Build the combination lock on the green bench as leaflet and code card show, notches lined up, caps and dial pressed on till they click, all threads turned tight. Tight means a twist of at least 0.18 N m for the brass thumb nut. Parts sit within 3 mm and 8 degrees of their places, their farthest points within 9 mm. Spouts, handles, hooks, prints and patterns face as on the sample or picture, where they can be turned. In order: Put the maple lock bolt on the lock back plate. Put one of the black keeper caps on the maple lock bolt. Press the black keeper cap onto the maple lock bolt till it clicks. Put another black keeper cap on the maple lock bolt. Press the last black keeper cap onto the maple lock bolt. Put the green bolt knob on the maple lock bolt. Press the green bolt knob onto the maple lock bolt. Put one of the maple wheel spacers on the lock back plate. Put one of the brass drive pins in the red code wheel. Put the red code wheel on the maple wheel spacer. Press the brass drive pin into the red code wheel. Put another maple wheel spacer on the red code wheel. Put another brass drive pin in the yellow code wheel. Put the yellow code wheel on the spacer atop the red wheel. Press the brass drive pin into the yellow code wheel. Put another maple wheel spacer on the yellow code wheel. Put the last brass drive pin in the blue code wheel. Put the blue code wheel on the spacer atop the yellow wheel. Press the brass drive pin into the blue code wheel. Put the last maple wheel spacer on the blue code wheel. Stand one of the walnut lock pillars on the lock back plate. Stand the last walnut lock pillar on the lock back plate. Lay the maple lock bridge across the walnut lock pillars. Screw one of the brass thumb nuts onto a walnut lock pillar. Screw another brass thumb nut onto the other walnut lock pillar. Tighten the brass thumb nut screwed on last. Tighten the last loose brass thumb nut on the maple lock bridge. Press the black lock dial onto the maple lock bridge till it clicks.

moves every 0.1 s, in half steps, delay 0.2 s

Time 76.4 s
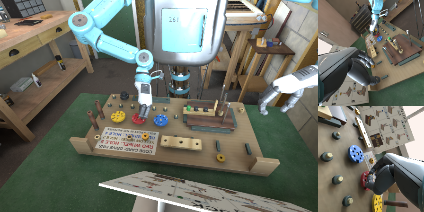C542 R479613365471595486520492402000t517536606i519554608m506544571e424545422 L580578334500600500600500503042t515482625i524425626m506425625e632516395

R500500500493500504500m500500501
R500498502487500505500
R502500502
hold
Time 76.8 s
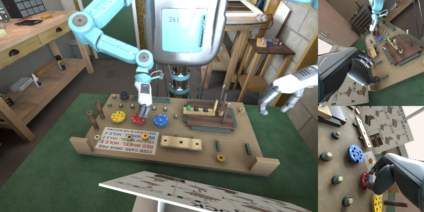C542 R479613364470594484520490403000t517536606i519554608m506543572e424545422 L580578334500600500600500503042t515482625i524425626m506425625e632516395

R500504500
hold
R500504500
hold
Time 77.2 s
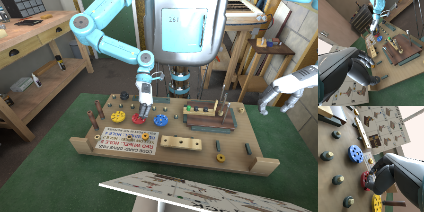C542 R479613364469593480521486403000t517536606i519554608m506543572e424546423 L580578334500600500600500503042t515482625i524425626m506425625e632516395

R500502500
hold
hold
hold
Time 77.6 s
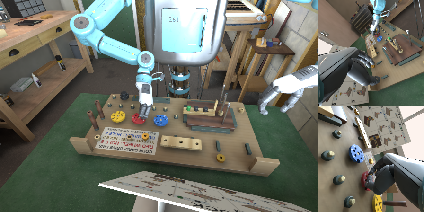C542 R479614364469593480521486403000t517536606i519554608m506543572e424546423 L580578334500600500600500503042t515482625i524425626m506425625e632516395

R500502500
hold
hold
hold
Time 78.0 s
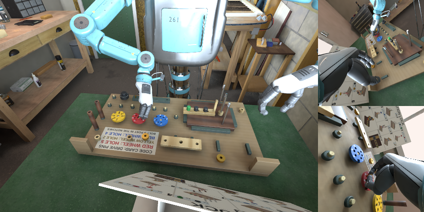C542 R479614364469593480521486403000t517536606i519554608m506543572e424546423 L580578334500600500600500503042t515482625i524425626m506425625e632516395

hold
Le503520504
Le503536504
Le501540504
Le499538504
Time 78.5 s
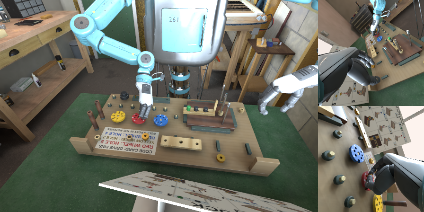C542 R479614365469593480521486403000t517536606i519554608m506543572e424546423 L580578334500600500600500503042t515482625i524425626m506425625e632518395

R498502498 Le496538503
Le495538503
Le493538504
R500500500 Le490536502
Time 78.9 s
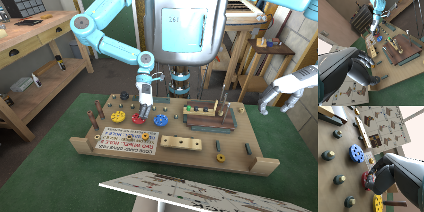C542 R479614364469593480521486403000t517536606i519554608m506543572e424546423 L580578334500600500600500503042t515482625i524425626m506425625e632526396

Le486540503
Le482542502
Le480540502
Le478538500
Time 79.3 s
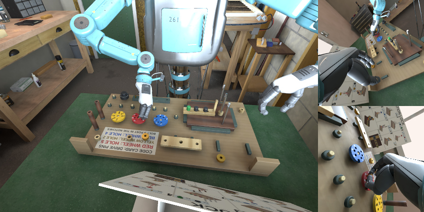C542 R479614364469593480521486403000t517536606i519554608m506543572e424546423 L580578334500600500600500503042t515482625i524425626m506425625e630534397

Le473538499
L500500500500500498500e471536500
Le467534498
Le471528498
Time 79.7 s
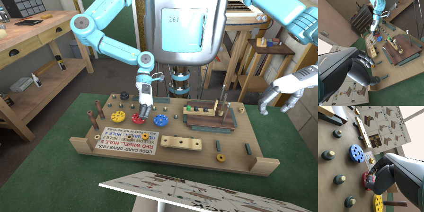C542 R479614364469593480521486403000t517536606i519554608m506543572e424546423 L580578334500600500600500503042t515482625i524425626m506425625e626543397

hold
hold
Ri500499500
hold
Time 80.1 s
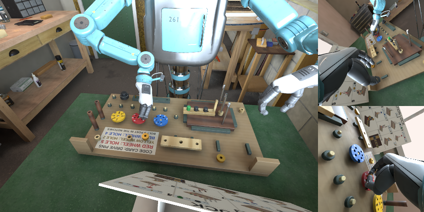C542 R479614364469593480521486403000t517536606i519554608m506543572e425547423 L581578334500600500600500503042t515482625i524425626m506425625e620548397

Rt500499500i500500499
Ri500501500
Rt500498500i500502500
Rt500497500i500503500
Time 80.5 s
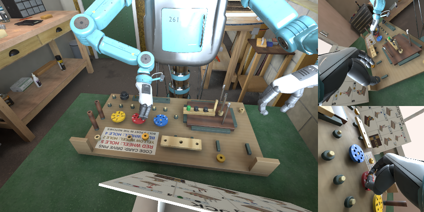C542 R479614364469593480521486403000t517536606i519554608m506543572e424546423 L580578334500600500600500503042t515482625i524425626m506425625e620548397

Rt500496500i499504500
Rt500497500i499506500m500500501
Rt500499500
Rm500500501
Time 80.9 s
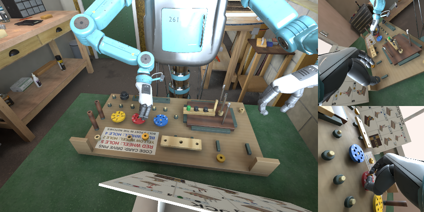C542 R479614364469593480521486403002t517533606i519557608m506543572e424546423 L580578334500600500600500503042t515482625i524425626m506425625e620548397

Rm500500501
R500490500 L503500505
R500476500 L511496516
R498474500502506498500 L520496529
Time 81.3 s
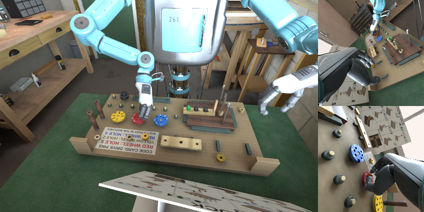C542 R479614364469593480521486403006t517532606i518562608m506543573e424546423 L580578334500600500600500503042t515482625i524425626m506425625e620548397

R498484500504512491500 L529498541500498500500
R496492499506520487500e499494496 L536502550
R494496499507524484500 L540502555500496500500
R494496499509526482500 L537504554
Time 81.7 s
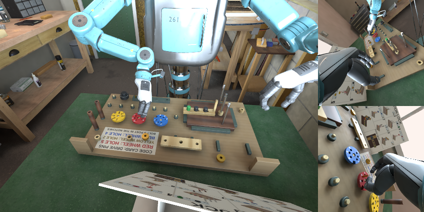C542 R479610364471594483516487402006t517532606i518562608m507543574e423545423 L584577340500600499600500503042t515482625i524425626m506425625e626550402

R492498500508528480500 L534504546502498502500
R491500498506530480500 L525506536
R491500498504530481500 L517508525
R492500500502526481500 L509506515
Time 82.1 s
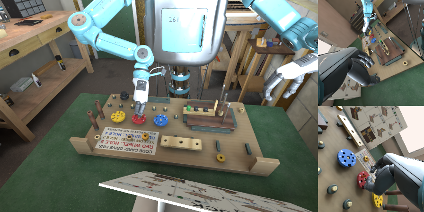C542 R478609365482598493496492400006t517532606i518562608m507543574e423545423 L592578351500600499600500505042t515482625i524425626m506425625e636553412

R492502502501522484500
R494504501501518485500
R496506499500514490500
R498506500501508494500
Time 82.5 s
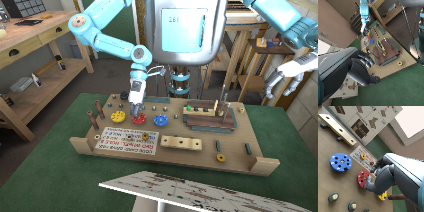C542 R477610365494600497476496403006t517532606i518562608m507543574e422547425 L595579355500600500600500506042t515482625i524425626m506425625e639553416

R500502500500504498500
hold
R500500500
hold
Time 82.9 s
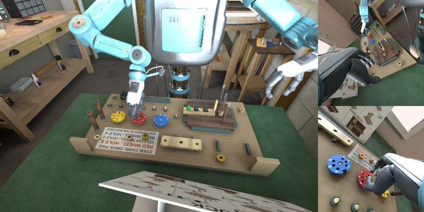C542 R476610365499600498468498405006t517532606i518562608m507543574e422548426 L595579355500600500600500506042t515482625i524425626m506425625e639553416

Rt501499501i500501502m500500501
Rt501492509i498511511m499500513
Rt501477518i499526517m498516537
Rt499464516i502537513m498545547
Rt499468508i506531504m500555536
Rt498478500i504514500m500544515
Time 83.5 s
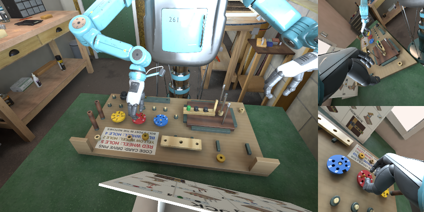C542 R476610365499600498468498405020t518524616i516574620m506544589e422548426 L595579354500600500600500506042t515482625i524425626m506425625e639553416

Rt498488498i505507499m502525502
Rm502513500
hold
hold
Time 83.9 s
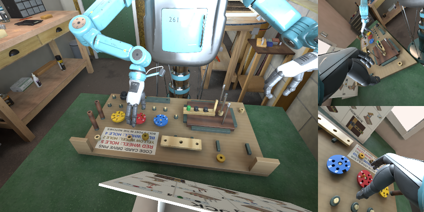C542 R476610365499600498468498405096t516490624i521604625m505599625e422548426 L595579354500600500600500506042t515482625i524425626m506425625e639553416

R500510500t500502501i500498501m500497500
R500520500t500508502i500492501m500491500
R500522500t500512501i500488500m500488500e504502499
R500516500t500513501i500489500m500488500
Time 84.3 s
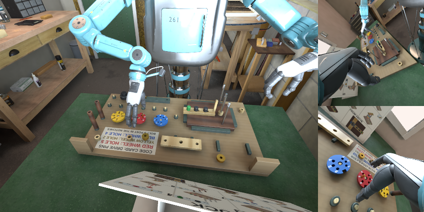C542 R476611365499600498468498405096t515487623i524604625m507606625e422548426 L595579354500600500600500506042t515482625i524425626m506425625e639553416

R500508500t500510500i500492499m500490500
Rm500495500 L500502500
Rt500503498m500497500
Rt500499500i500498500m500497500
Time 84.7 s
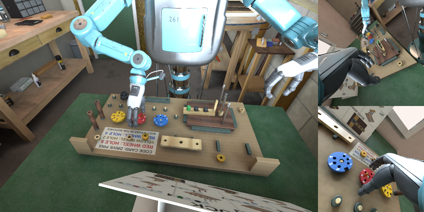C542 R476615365499600498468498405074t515502626i523590625m507592625e423549426 L595579354500600500600500506042t515482625i524425626m506425625e639553416

Rt500501500i501497500
Rt500506500i501494500m500495500
Rt500511500m500495500
Ri500494500m500495500
